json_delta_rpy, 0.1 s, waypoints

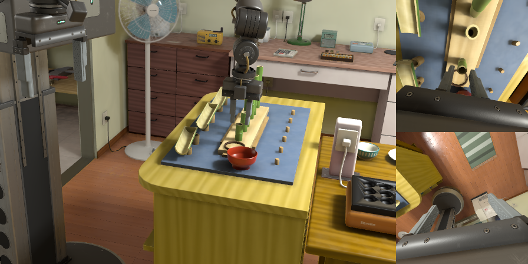R 454 -357 367, 0 0 -100, 0 -100 0, 110. L 480 322 96, -1 0 -100, 96 28 -1, 33. Base. Camera 1111 -948 629, -48 79 -38, 85 53 3

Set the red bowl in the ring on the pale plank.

{"right": {"position": {"x": -0.5, "y": -0.4, "z": -0.3}, "rotation": {"roll": 0.0, "pitch": -0.1, "yaw": 0.0}}, "left": {"position": {"x": 10.4, "y": -18.4, "z": 28.8}, "rotation": {"roll": 0.3, "pitch": -0.2, "yaw": 0.4}}, "base": {"forward": 0.5, "left": 0.0, "turn_left": 0.0}}
